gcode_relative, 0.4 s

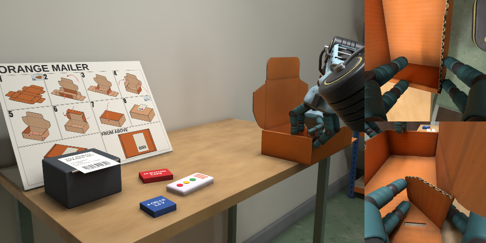R 442 -94 811, 9 95 -30, 100 -8 4, 48, tips 18 -32 131, 19 32 131, -19 31 131, -19 -30 131. L 366 83 854, 33 -11 -94, -93 14 -34, 47, tips 19 32 132, 19 -31 130, -19 -32 130, -19 33 132. Base. Camera 121 947 1057, 60 -78 -19, -80 -61 -1

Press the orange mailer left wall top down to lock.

T1 G91 G1 X0.0 Y0.0 Z0.0 A0.0 B0.0 C0.0 S32.4
T1 M100 (ring) 0.0 -1.2 0.5
T2 G91 G1 X-0.9 Y-1.0 Z17.2 A-0.4 B0.3 C-0.3 S46.7
T2 M100 (thumb) 0.0 -0.3 -1.0
T2 M100 (middle) 0.0 1.2 1.3
T2 M100 (ring) 0.0 -0.4 -0.9
